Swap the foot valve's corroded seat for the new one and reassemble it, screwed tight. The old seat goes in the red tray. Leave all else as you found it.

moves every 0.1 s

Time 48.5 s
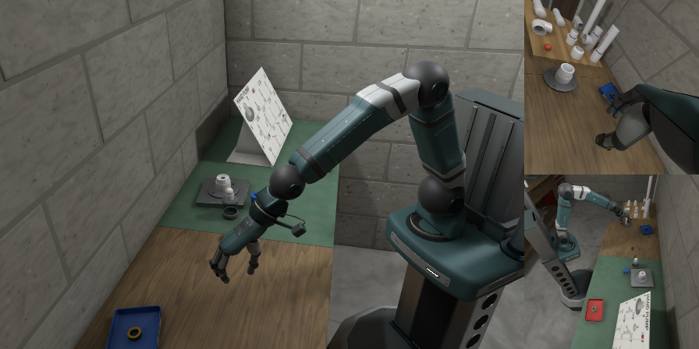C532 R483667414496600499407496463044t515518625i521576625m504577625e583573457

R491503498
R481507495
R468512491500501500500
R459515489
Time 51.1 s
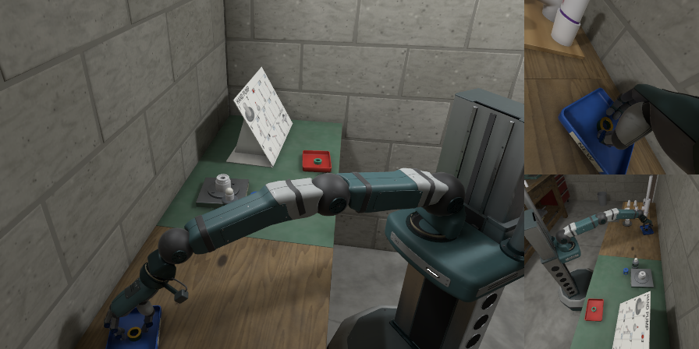C532 R424697399497600499406497467031t516526623i521571625m504574625e535633441

R500503500t499500501i500497500m500491500
Rt499494501i500503500m500496500
Rt501508498i500496499m500500499
Rt502520494i499489497m501498498
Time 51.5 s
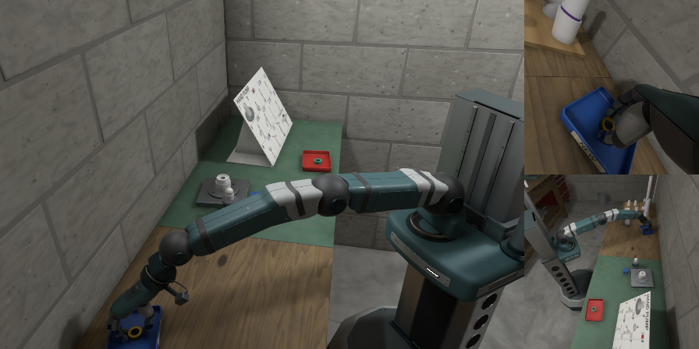C532 R424698399497600499406496467029t515524624i521569625m504567625e535634441

R500500500t501514497i499490498
Rt500512497i499491498m501494498
Rt501514496i500489497m500492498
R500498500t501518494i500487496m500492497
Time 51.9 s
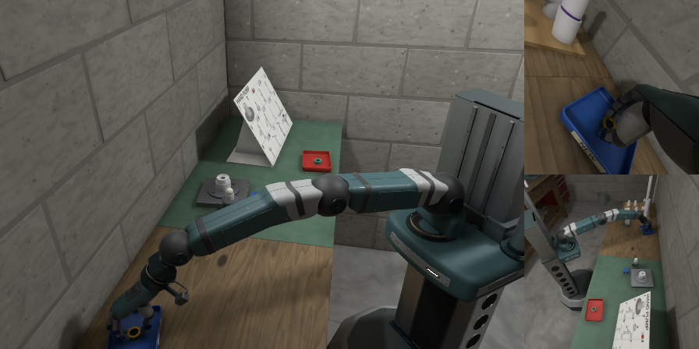C532 R424698399497600499406496467024t515528623i521566625m504568625e535634441

R500489500
R500479502t501520494i499487496m500491497
R501472509500501500500
R502472518500503500500t502521493i499486496
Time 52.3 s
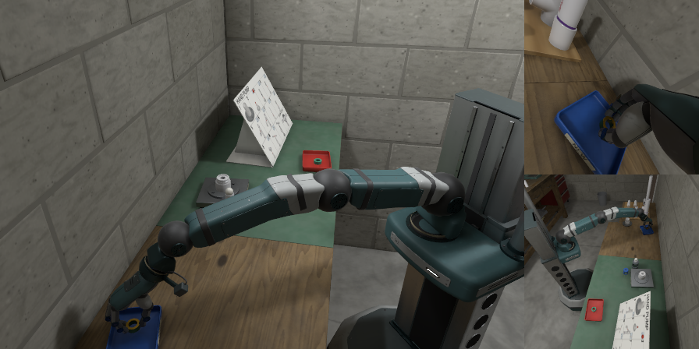C532 R424691401496600499405496468023t515528623i522565624m503567624e535629442

R504480532500505500500t502525491i499485495m501490497
R505489545500506500500t503528489i499483494m501489496
R505494551500507500500t502521493i499487496m501492497
R505495553500507500500t502519495i499489497
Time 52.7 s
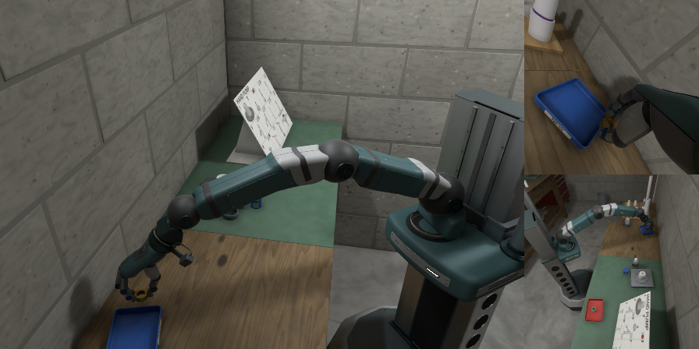C532 R426685418496600499403496476022t515529623i522565624m504567625e539614450

R506495553500507499500t502520494i499488496
R506495553500507499500t501518495i499489497m501493498
R506495553500508500500
R506495554500508500500t501516495i499491497
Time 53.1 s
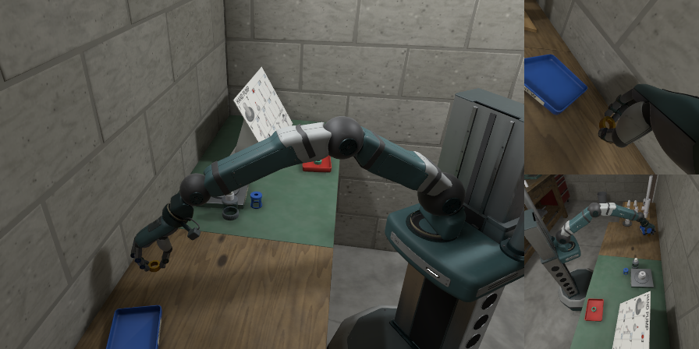C532 R429683440496600499401496487023t515528624i522565625m504567625e543604459

R506495554501508499500t501514496i499492498m500494498
R506495553501508500500
R507496553500508500500
R507495553500508500500
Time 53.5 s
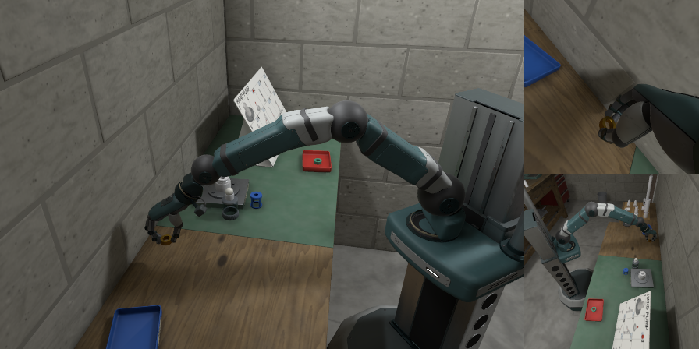C532 R433681463496600500400496499023t515528624i522566625m504567625e546599468

R507495553500508500500
R508495553500508499500
R510495553500508499500
R511495553500508500500
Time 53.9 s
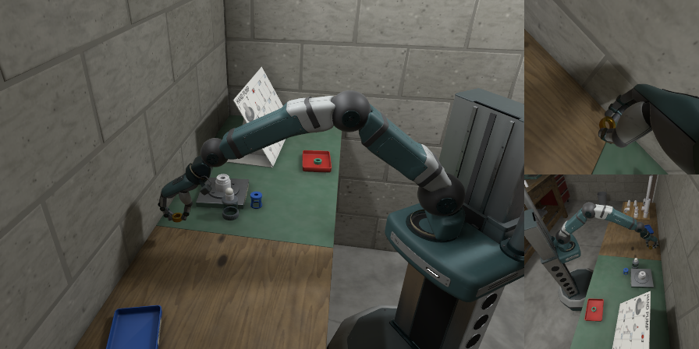C532 R436679486497600500401497512023t515528624i522566625m504567625e549596476

R514495552501508500500
R516496551500508500500
R518495551500509500500
R519495550500508500500
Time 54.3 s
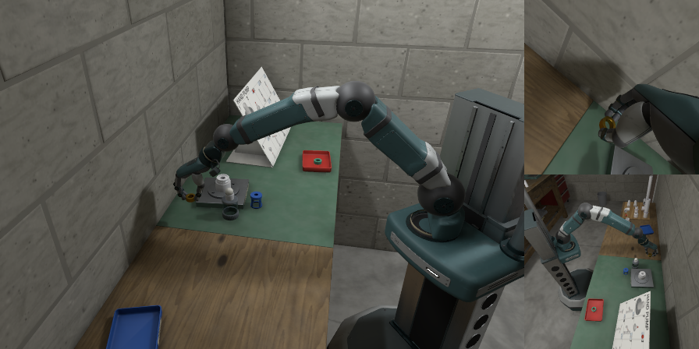C532 R443677508496600501403496525023t515528624i522566625m504567625e554592484

R521495549500508500500
R523495548500508500500
R525495548500509500500
R526496547500509500500
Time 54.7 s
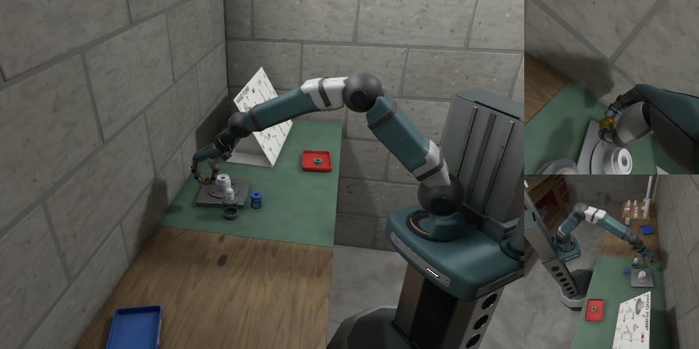C532 R453675528496600501407496537023t515528624i522566625m504567625e559589490

R525499542500508499500
R522502536500506499500
R515508525501504500500
R508513513501502500500
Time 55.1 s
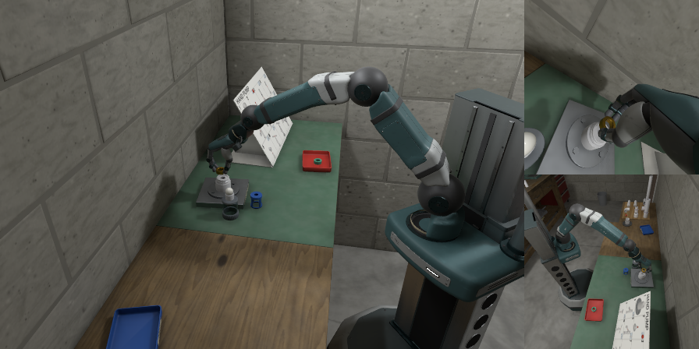C532 R462675542497600501411496546023t515528624i522566625m504567625e563588495

R503510506
R501503502
hold
hold
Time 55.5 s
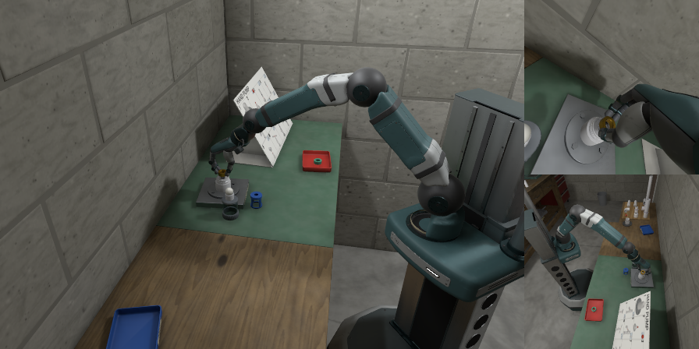C532 R463678544497600502412496546023t515528624i522566625m504567625e562589496

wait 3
R500500499
R500501498
R500504498
R500507499500500500500
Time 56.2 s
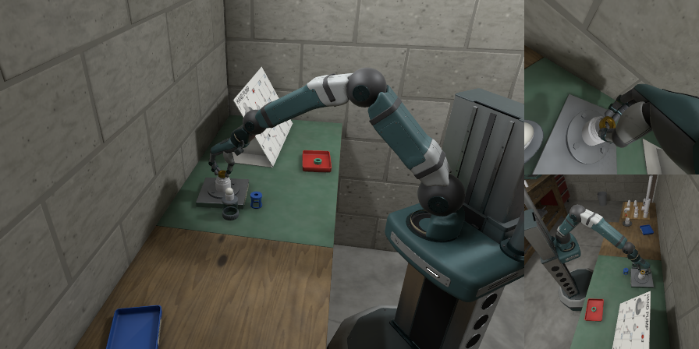C532 R463679543497600502411496546023t515528624i522566625m504567625e562589496

R500507500
R500505500
R500503500
hold
hold
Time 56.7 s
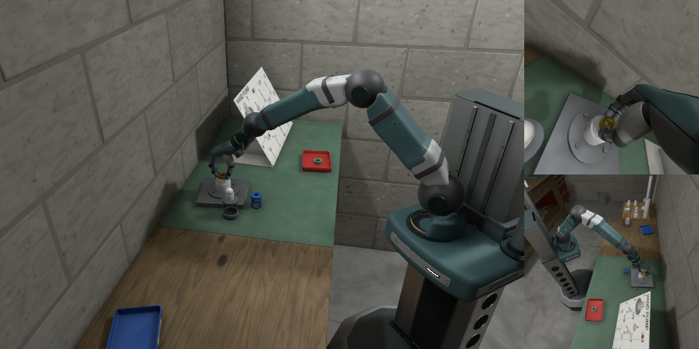C532 R463681543497600502411496546023t515528624i522565625m504567625e562589496

hold
Rt502516495i499489496m501493497
Rt502519494i499488496m501492497
Rt503521493i499486495m501491497
Ri499487496
Rt502517495i499489497m500493498
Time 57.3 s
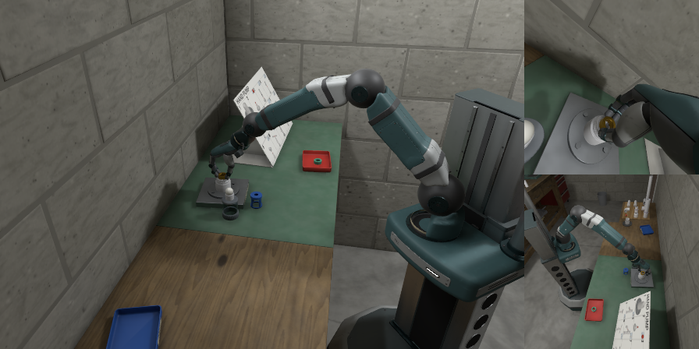C532 R463681543497600502411496546023t516528624i522565625m504567625e562590496

Rt500506499i499496499m500498499
Rt500499500i500501500m500501500
Rt500497500i500503500m500503500
Rt500495500i500505500m500505500
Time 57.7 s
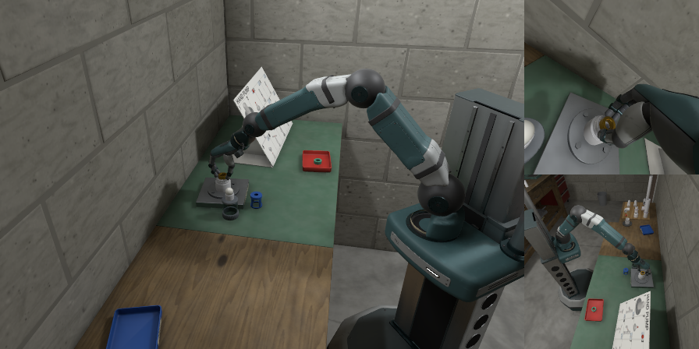C532 R463681543497600502411496546028t515525624i522567625m504569625e562590496

Rt500493500i500507500m500507500
R500499500m500507500
R500489500t500497500m500503500
R500478498i499501500m500500501
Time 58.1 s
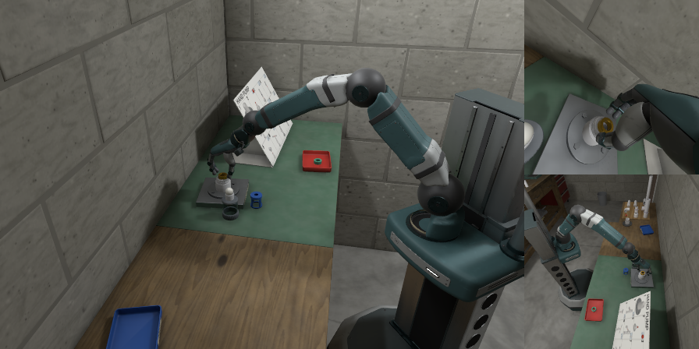C532 R463680543497600502411496546040t515520624i522573625m504575625e562589496

R502471493500499500500
R504471485500498500500m500499500
R509481471500496500500m500499500
R513493458500494500500
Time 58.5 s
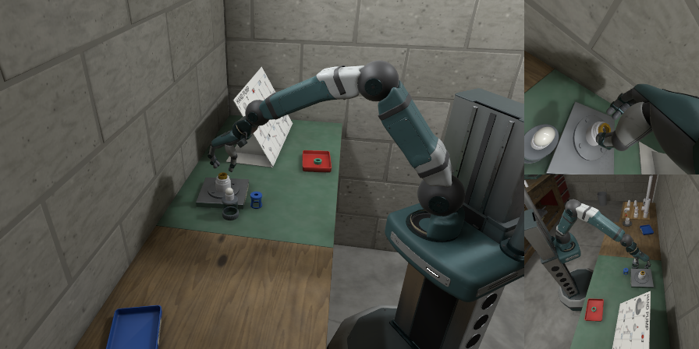C532 R466669534496600502409496542039t515520624i521574625m504574625e568583491

R514499453500493500500
R513500455500494500500
R510501463499495499500
R506501474499496499500
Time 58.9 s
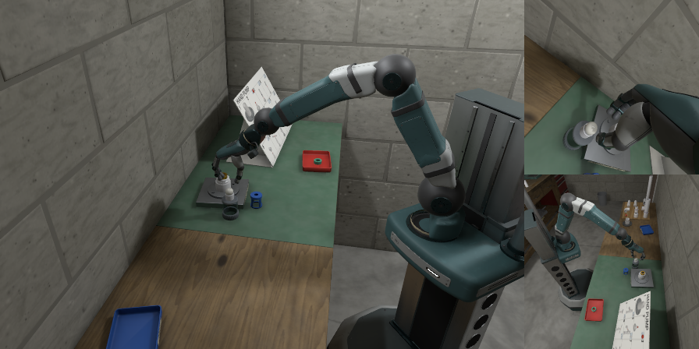C532 R471669517496600501406496534039t515520624i521574625m504574625e574577483

R502500486
R501500495500499500500
hold
R499500499
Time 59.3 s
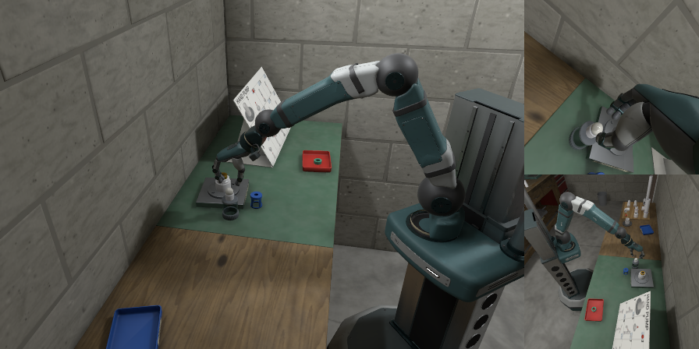C532 R471669515496600502406496533039t515520624i521574625m504574625e575576482

hold
hold
hold
R500511500t500503500m500499500
R500521499t501511499i500494500m500496499
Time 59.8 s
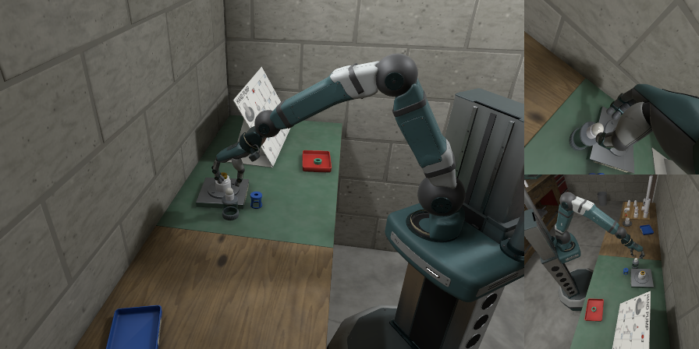C532 R471671514496600501406496533039t515520624i521574625m504574625e575577482

R500522499t500504501i500497501m500495500
R500516500t500508500i500492500m500490500
R500509500t499502500i500496500m500496500
Rt500504500i500495500m500495500
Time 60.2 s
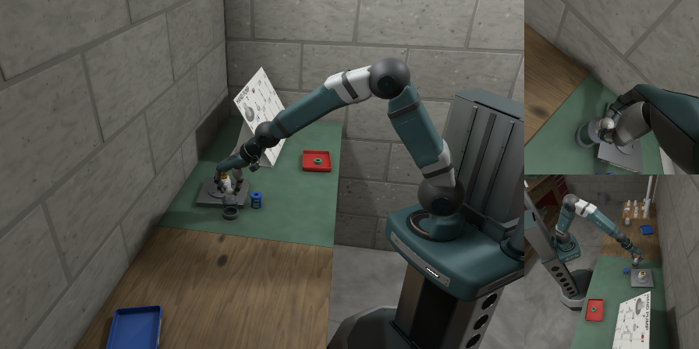C532 R471678514496600501406496533023t515528624i521566625m504565625e571579483

Rt500501500i500499500m500499500
Rt501513497i500492498m500495499
Rt502524491i500485495m500492497
Rt503528488i499482493m501490495
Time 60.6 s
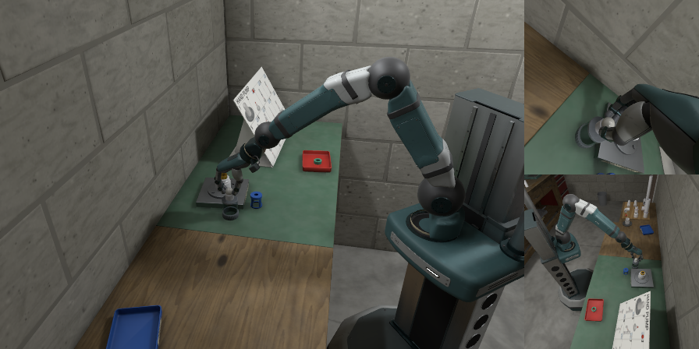C532 R471678514496600501406496533017t516532624i521564625m504564625e571579483

Rt502522491i499485495m501491496
Rt501515495i499488496m501492497
R500498500t501514496i500489497
R500491500i499490497
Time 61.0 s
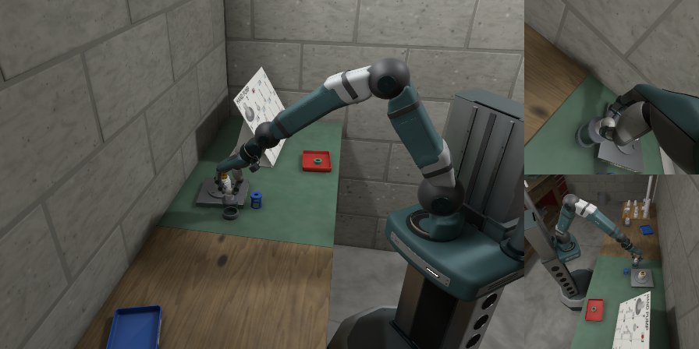C532 R471678514496600501406496533017t516532624i521563625m504564625e572579483

R500483502t501514496i499491497m500493498
R498481509500502500500t501514496i499493498m500494498
R495484519500503500500t501513496m500495498
R491491531500505500500t501512496i500494498
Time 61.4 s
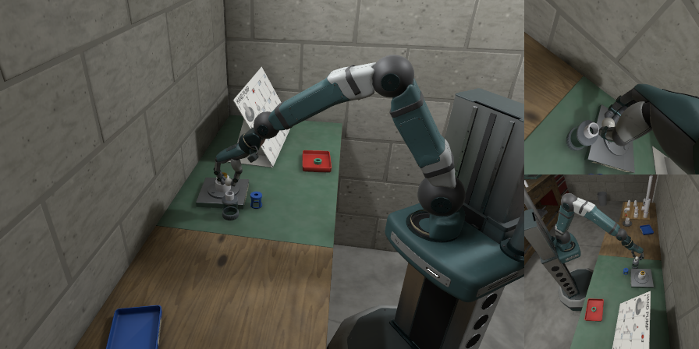C532 R470671518496600501406496535018t515531624i521563625m504563625e573578484

R489497540500506500500t501512497
R488500544500506500500
R489501542500506500500i499493498
R492505535500505500500t501513496
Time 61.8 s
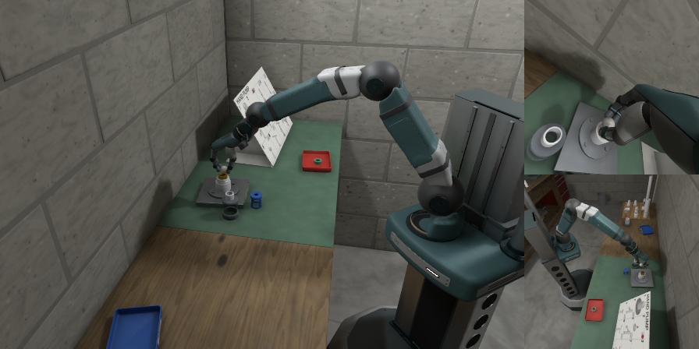C532 R466670534497600501410497542018t516531624i522563625m504564625e567583491

R494510528500504500500
R496515518t500512496
R499517508t500509498i500495499m500496499
R500514502t500503500i500498500m500499500
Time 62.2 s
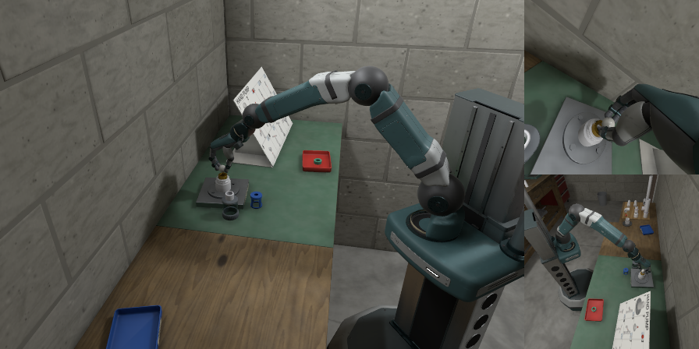C532 R463676544497600501412497547018t516531624i521563625m504564625e563588495

R501511501t500499500i500501500m500501500
Rt500497500i500503500m500503500
R500501500t500495500i500505500m500505500
Rt500492500i500508500m500507500
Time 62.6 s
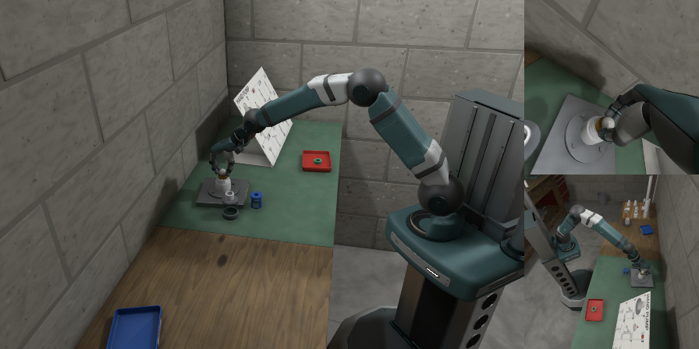C532 R464679544497600502412497547024t515527624i521567625m503567625e562589496

Rt500494500i500506500
Ri500503500
R500498500m501501500
R500490500
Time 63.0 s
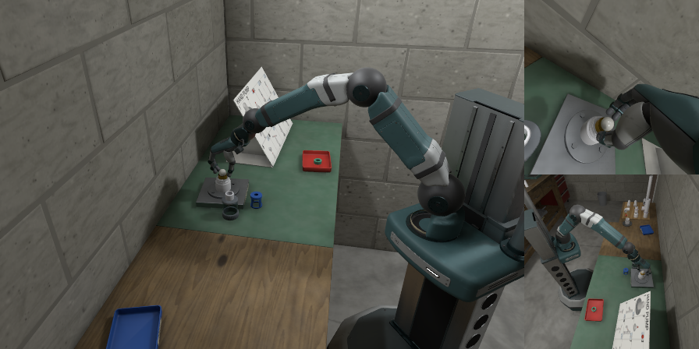C532 R463678544497600502412497547035t515522624i521572625m504572625e563589496

R502481499t500494500i500505500m500505500
R509478495t500491500i500509500m500509500
R518481490
R530489484500500500500t500495500
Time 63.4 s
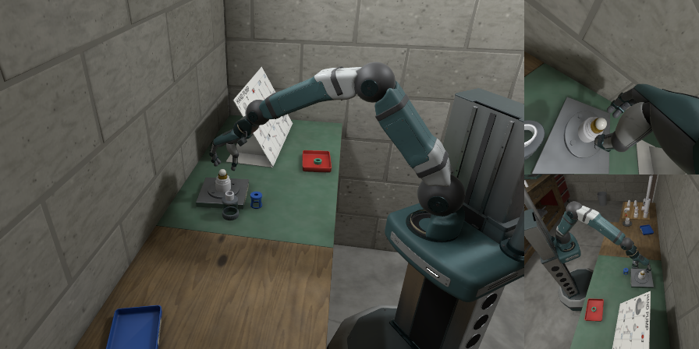C532 R467670542497600502412496547050t515514624i521580625m504580625e568584493

R541497479
R545502477
R543507478
R533518482
